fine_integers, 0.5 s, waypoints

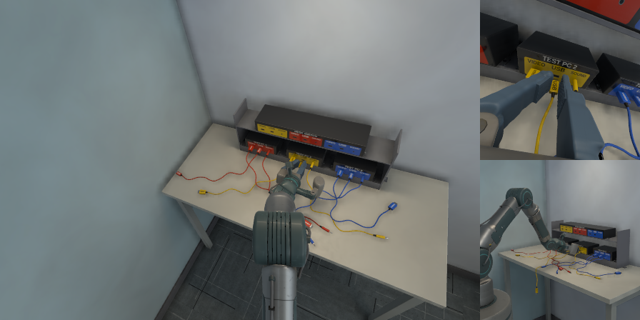R 820 149 73, 94 -8 -34, -9 -100 0, 14. Base. Camera 151 27 945, 54 34 -77, 38 -91 -13
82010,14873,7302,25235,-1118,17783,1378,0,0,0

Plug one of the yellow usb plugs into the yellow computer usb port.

83539,14882,7360,25230,-1105,17800,0,7,-7,-2
